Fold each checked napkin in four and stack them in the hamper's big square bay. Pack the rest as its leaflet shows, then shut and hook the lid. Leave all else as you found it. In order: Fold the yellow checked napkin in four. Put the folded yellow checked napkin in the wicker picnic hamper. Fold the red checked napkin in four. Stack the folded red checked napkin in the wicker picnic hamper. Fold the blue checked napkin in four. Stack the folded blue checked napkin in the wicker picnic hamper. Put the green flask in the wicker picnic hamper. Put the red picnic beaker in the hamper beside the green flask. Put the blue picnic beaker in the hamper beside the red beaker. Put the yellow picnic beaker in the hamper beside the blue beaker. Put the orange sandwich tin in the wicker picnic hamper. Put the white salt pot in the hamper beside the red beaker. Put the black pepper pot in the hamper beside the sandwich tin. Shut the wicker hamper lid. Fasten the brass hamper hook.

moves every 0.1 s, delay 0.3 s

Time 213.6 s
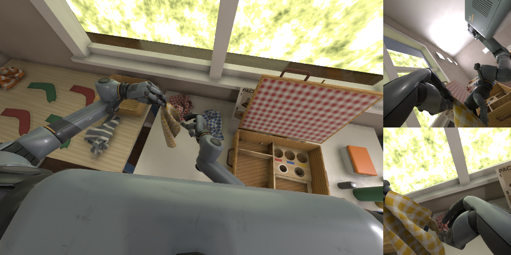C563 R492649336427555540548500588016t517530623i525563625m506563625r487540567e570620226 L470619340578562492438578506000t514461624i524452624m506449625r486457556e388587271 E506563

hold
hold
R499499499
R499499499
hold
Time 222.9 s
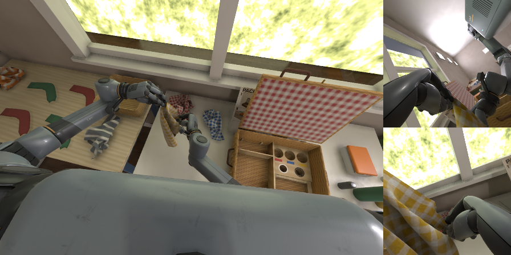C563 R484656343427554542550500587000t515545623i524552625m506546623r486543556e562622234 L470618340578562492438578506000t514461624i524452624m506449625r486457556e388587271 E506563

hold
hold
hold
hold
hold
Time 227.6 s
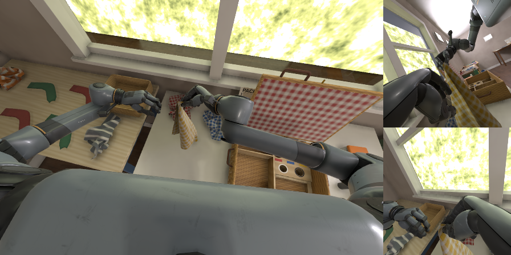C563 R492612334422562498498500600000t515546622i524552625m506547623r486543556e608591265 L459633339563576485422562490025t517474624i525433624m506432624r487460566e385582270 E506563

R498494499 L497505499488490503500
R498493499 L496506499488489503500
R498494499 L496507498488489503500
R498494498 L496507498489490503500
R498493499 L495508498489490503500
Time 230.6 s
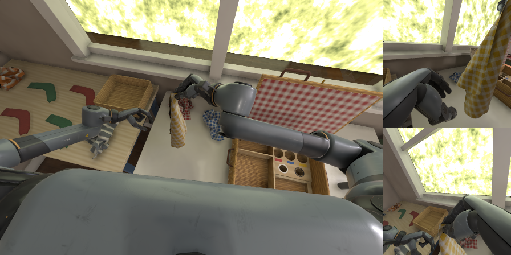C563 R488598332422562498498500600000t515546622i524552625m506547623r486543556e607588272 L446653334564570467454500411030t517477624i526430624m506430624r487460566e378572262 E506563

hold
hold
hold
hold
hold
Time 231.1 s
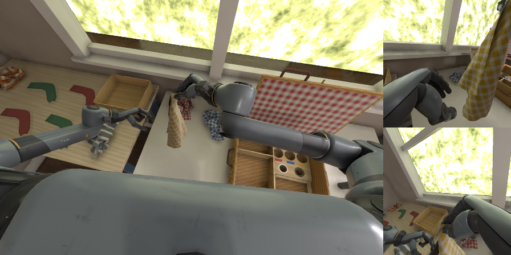C563 R488598332422562498498500600000t515546622i524552625m506547623r486543556e607588272 L446654334564570467454500411030t517477624i526430624m506430624r487460566e378572262 E506563

hold
hold
hold
hold
hold
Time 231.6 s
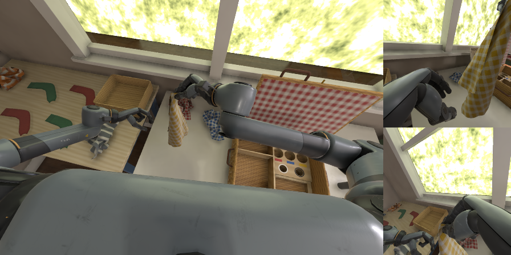C563 R488598332422562498498500600000t515546622i524552625m506547623r486543556e607588272 L446654334564570467454500411030t517477624i526430624m506430624r487460566e378572262 E506563

hold
hold
hold
hold
hold
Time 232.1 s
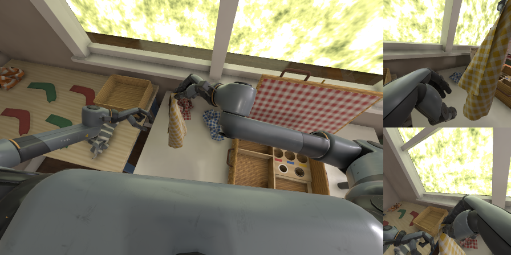C563 R488598332422562498498500600000t515546622i524552625m506547623r486543556e607588272 L446654334564570467454500411030t517477624i526430624m506430624r487460566e378572262 E506563

hold
hold
hold
hold
hold
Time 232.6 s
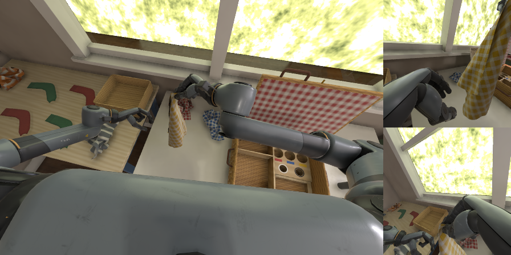C563 R488597332422562498498500600000t515546622i524552625m506547623r486543556e607588272 L446654334564570467454500411030t517477624i526430624m506430624r487460566e378572262 E506563

hold
hold
hold
hold
hold
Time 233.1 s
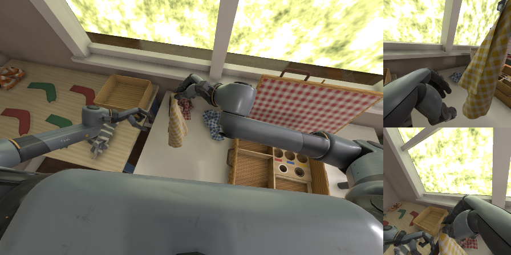C563 R488597332422562498498500600000t515546622i524552625m506547623r486543556e607588272 L446654334564570467454500411030t517477624i526430624m506430624r487460566e378572262 E506563

hold
hold
hold
hold
hold
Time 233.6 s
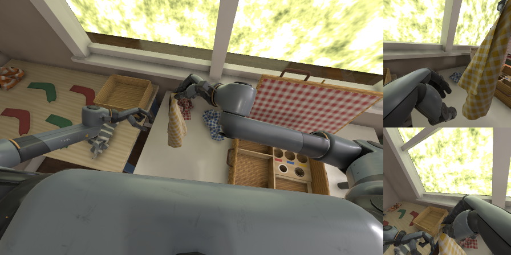C563 R488598332422562498498500600000t515546622i524552625m506547623r486543556e607588272 L446654334564570467454500411030t517477624i526430624m506430624r487460566e378572262 E506563

hold
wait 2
R500499501500503495500
R501499502501506491500
R501499503501508489500
R500499503501508488500
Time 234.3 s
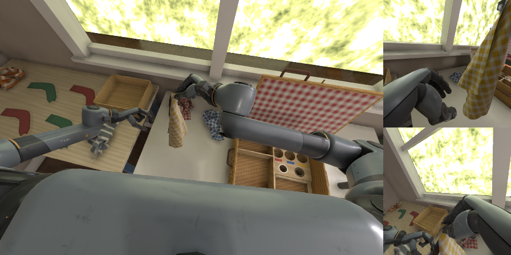C563 R488598332422562498498500600000t515546622i524552625m506547623r486543556e607588272 L446654334564570467454500411030t517477624i526430624m506430624r487460566e378572262 E506563

R500499502501507488500
R501499502502507488500e486494520
R501499503502507488500
R500499503501508488500
R500500502501508489500
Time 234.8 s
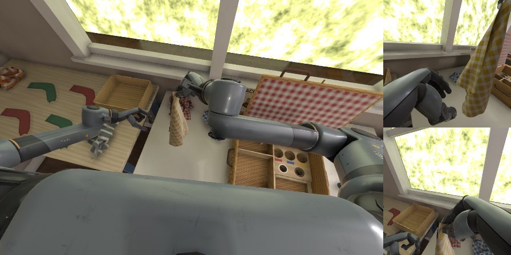C563 R489598334438578510512497599000t515546622i524552625m506547623r486543556e601587281 L446654334564570467454500411030t517477624i526430624m506430624r487460566e378572262 E506563

R500500502501507489500
R500500503501507488500
R500499503501508488500
R500499503501508488500e478491518
R500499503501507488500
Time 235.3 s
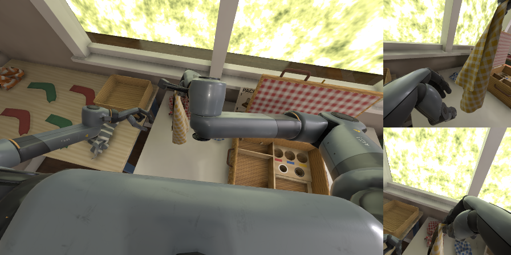C563 R490598336458589520525490596000t516546622i524552626m506547623r486543556e591585291 L446653334564570467454500411030t517477624i526430624m506430624r487460566e378572262 E506563

R500500503501507489500
R500501503501508489500
R499500502501507488500e478487514
R499500502501506489500e485461522
R501500502501505493500e493460519
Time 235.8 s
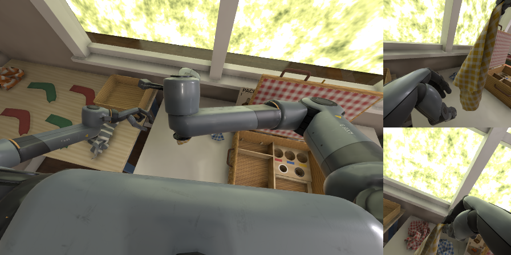C563 R491598338482595526535481592000t516546622i524553626m506547623r486543556e579581300 L446653334564570467454500411030t517477624i526430624m506430624r487460566e378572262 E506563

R502499502
hold
hold
hold
hold
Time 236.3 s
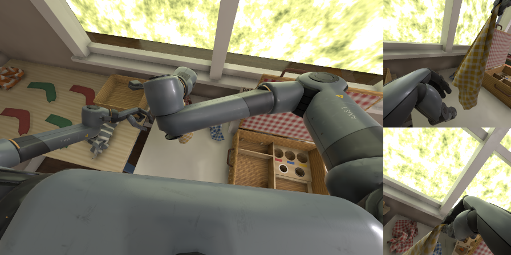C563 R491598339497596529540475588000t516546622i524553626m506547623r486543556e573568307 L446653334564570467454500411030t517477624i526430624m506430624r487460566e378572261 E506563

R499500500
R499500500
hold
hold
hold
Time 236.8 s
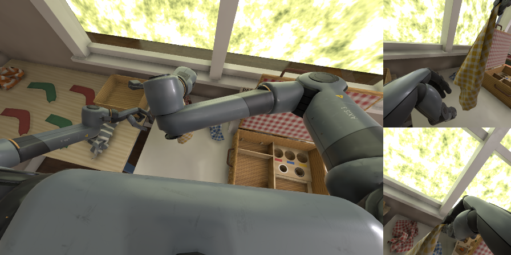C563 R491598339497596528540475588000t516546622i524553626m506547623r486543556e573568307 L446653334564570467454500411030t517477624i526430624m506430624r487460566e378572262 E506563

hold
hold
hold
hold
hold
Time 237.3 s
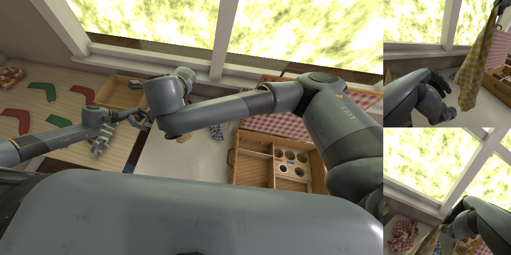C563 R491598339497596528540475588000t516546622i524553626m506547623r486543556e572568307 L446653334564570467454500411030t517477624i526430624m506430624r487460566e378572262 E506563

hold
hold
hold
hold
hold
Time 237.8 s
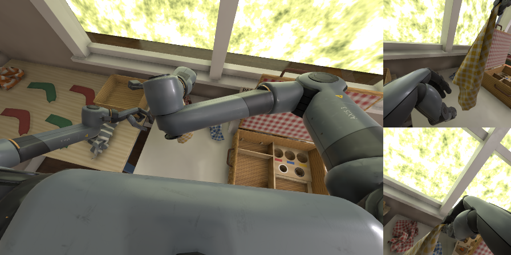C563 R491598339497596528540475588000t516546622i524553626m506547623r486543556e572568307 L446653334564570467454500411030t517477624i526430624m506430624r487460566e378572262 E506563

hold
hold
hold
L503500495500494499500t500498500i500502500m500502500
L506500490500488499500t501495499i500501500m500501500
L507499488500486499500t500498500m500501500
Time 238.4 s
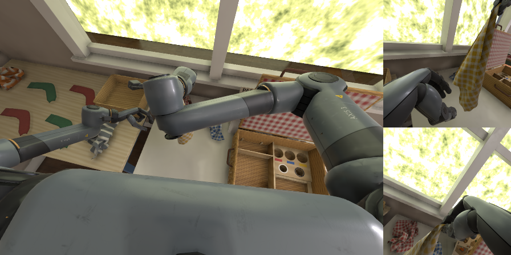C563 R491598339497596528540475588000t516546622i524553626m506547623r486543556e572568307 L446653334564570467454500411030t517477624i526430624m506430624r487460566e378572262 E506563

R500499498 L508499489500486499500t500496499m500501500
L509500490500486499500t500492498i500503499m500504499r500500498
L510500491500486499500t501500500i500499500m500500501r500500501
L510500492500486499500t500497500i500502500m500502500r500500499
L511500492500486499500t500505502i500500501m500499501r500500501
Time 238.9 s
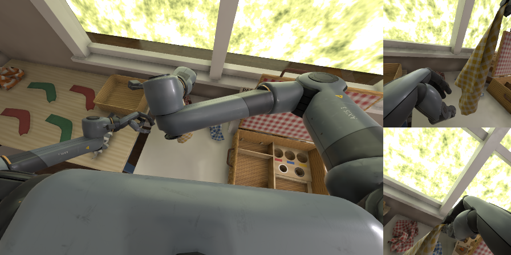C563 R491598339497596528540475588000t516546622i524553626m506547623r486543556e572568308 L450653330571569482475500403025t517473623i526431624m506431624r487460566e376572252 E506563

L512500493500486499500t499504501
L513500493500486499500m500499500
L513500494500486499500t500502500
L513500495500486499500t500499500i500501500m500501500
L515501496500485498500
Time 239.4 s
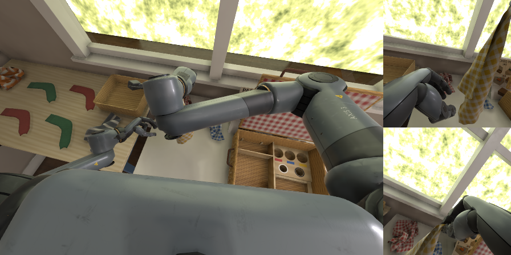C563 R491598339497596528540475588000t516546622i524553626m506547623r486543556e572568308 L456653327574567501502500400024t517473624i525432625m506432625r487460566e380580236 E506563

L516501497501485498500i500501500
L516502497501486499500
L517503496501486499500e546524470
L518504497501485498500
L519505498501485498500
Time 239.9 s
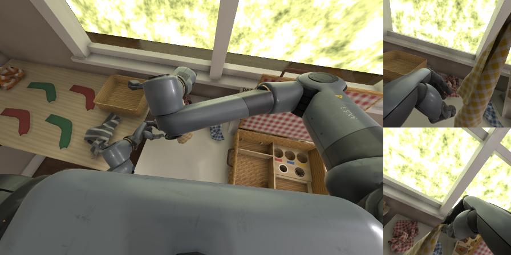C563 R491598339497596528540475588000t516546622i524553626m506547623r486543556e572568307 L463654325573565522529500404023t517473624i525433625m506433625r487460566e394593218 E506563

L520505499501485499500
L520505500500486499500
L513503500500492499500
hold
hold
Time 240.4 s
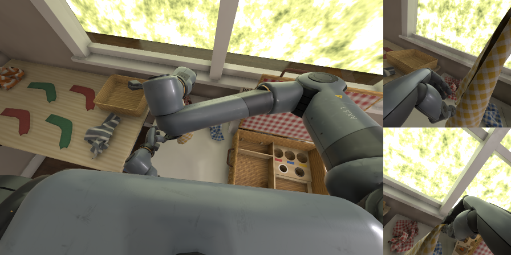C563 R491598339497596528540475588000t516546622i524553626m506547623r486543556e572568308 L473656324565563543555500416023t517473624i525433625m506433625r487460566e427605202 E506563

hold
hold
hold
L502499500
hold
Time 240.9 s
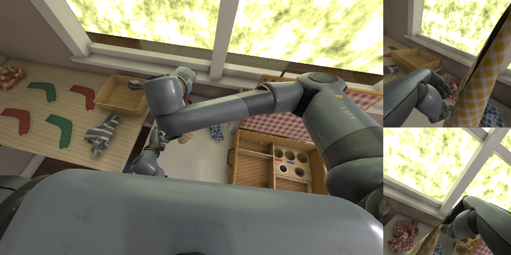C563 R491598339497596528540475588000t516546622i524553626m506547623r486543556e573568307 L476657324564562545558500419023t517473624i525433625m506433625r487460566e438605199 E506563

hold
hold
L500500500
hold
L501500500
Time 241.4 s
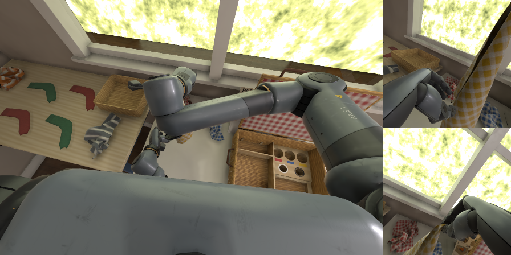C563 R491598339497596528540475588000t516546622i524553626m506547623r486543556e572568307 L476657324564562545558500419023t517473624i525433625m506433625r487460566e438605199 E506563

hold
hold
L501504503t500501500i500499500m500499500
L503508506t500506500i501495500m500495500
L503508507
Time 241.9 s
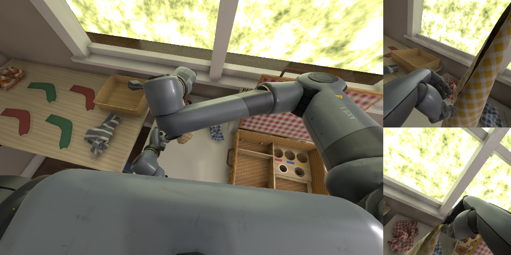C563 R491598339497596528540475588000t516546622i524553626m506547623r486543556e572568307 L476657325564562545558500419023t517473624i525433625m506433625r487460566e438606199 E506563

L503508507
L502506507
L502505507
L502504507
L502503507
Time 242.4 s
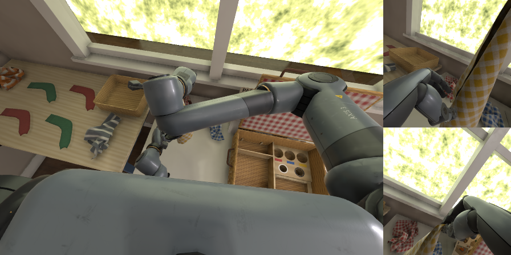C563 R491598339497596528540475588000t516546622i524553626m506547623r486543556e572568307 L477660328564562545558500419033t517479624i526428625m506428625r487460566e440608202 E506563

L502502507
L502502507e499504507
L501502507e498504507
L501501507e498504507
L501500508e498504508
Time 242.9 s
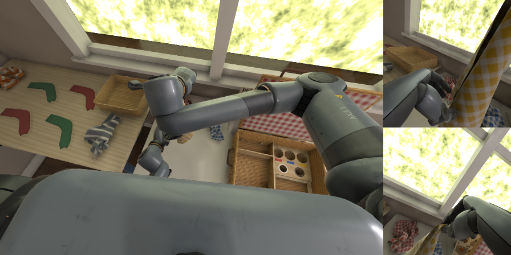C563 R491598339497596528540475588000t516546622i524553626m506547623r486543556e572568307 L478662332564562545558500419034t517479624i526428625m506428625r487460566e441611206 E506563

L501500509e497504508
L501500509e497504509
L500500508e497504508
L500500505e498503505
Le499501502
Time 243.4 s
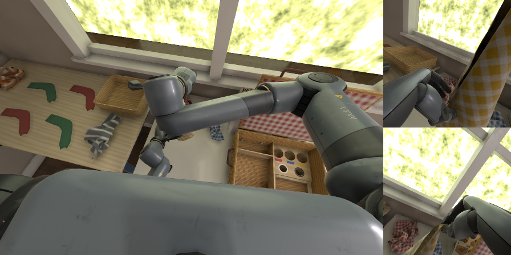C563 R491598339497596528540475588000t516546622i524553626m506547623r486543556e572568308 L479663336564562545558500419034t517479624i526428625m506428625r487460566e440613211 E506563

L500499500
hold
hold
hold
hold
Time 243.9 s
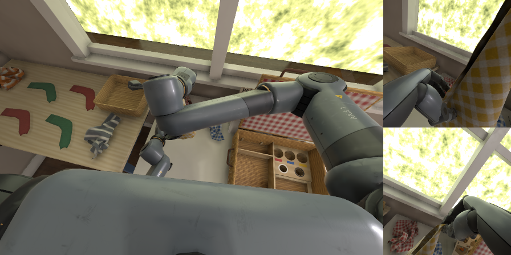C563 R491598339497596528540475588000t516546622i524553626m506547623r486543556e572568307 L479663338564562545558500419034t517479624i526428625m506428625r487460566e439614213 E506563

hold
hold
hold
hold
hold
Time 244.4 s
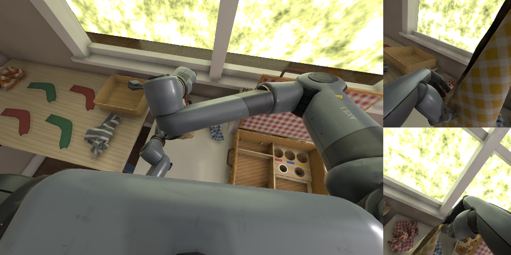C563 R491598339497596528540475588000t516546622i524553626m506547623r486543556e572568307 L479663338564562545558500419034t517479624i526428625m506428625r487460566e439614213 E506563

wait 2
L500500499t500497500i500501500m500502500
L499500498t500496500
L499500497t501490498i500505499m500505498r500500498
L499500497t500495500i500505500m500505500r500500501
L499499498t500496500m500505500r500500501
L499499498t500496501i499505501m500505501
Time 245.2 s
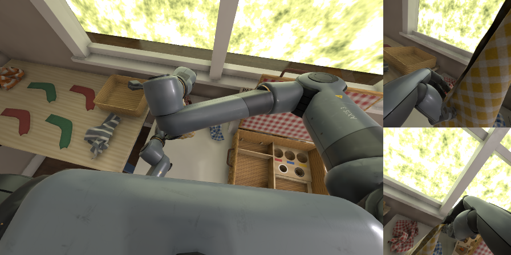C563 R491598339497596528540475588000t516546622i524553626m506547623r486543556e572568307 L479663338564562545558500419030t517476624i526429625m506430625r487460566e439614213 E506563

L500500498t500497500i500505500m500505500
L500500498t500496500i499506500m500505500
Li500503499m500502499
Lt501490497i500506498m500504498r500500498
Lt501483494i499509497m500507497r500500497
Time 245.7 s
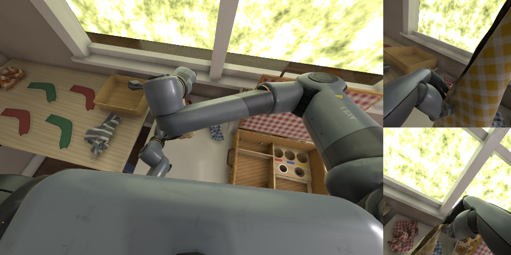C563 R491598339497596528540475588000t516546622i524553626m506547623r486543556e572568307 L478663336564562545558500419014t517468624i525437625m506438625r487460567e439613211 E506563

Lt502483494i499509498m500508497
Lr500500497
Lr500500497
L499500500t501489497r500500497
Lt501492497i500505498m500503499r500500497
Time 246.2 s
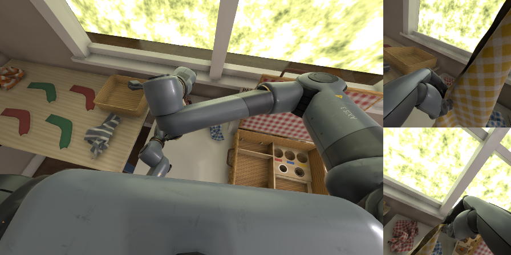C563 R491598339497596528540475588000t516546622i524553626m506547623r486543556e572568307 L478662336564562545558500419000t518459621i524443624m506444622r487459564e439613211 E506563

Lt500494498i500504498r500500497
Lt500497499i500504499m500502500
Lt500499500i500502500m500501501r500499498
Lm500501500
Lt499500500
